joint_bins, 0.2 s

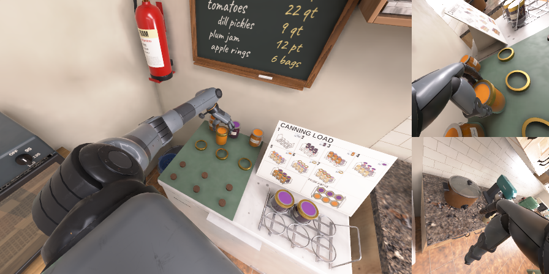R joints 75 134 -76 115 -90 57 -140, 428 -500 443, 2 -1 -100, 82 -57 2, 96, tips 17 -13 122, 29 106 123, 6 107 125, -18 107 121. L joints 36 43 -20 54 83 -70 -69, 632 374 108, 0 1 -100, -50 87 1, 65, tips 17 -6 123, 27 -87 125, 6 -88 124, -14 -43 56. Torso joints 838. Base. Camera 108 50 741, 51 43 -75, 65 -76 0

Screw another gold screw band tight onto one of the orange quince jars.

128 130 127 129 129 127 127 255 128 128 128 128 128 128 128 128 128 128 128 128 121 134 131 147 127 128 141 133 128 128 128 128 128 128 128 128 128 128 128 128 128 128 128 128
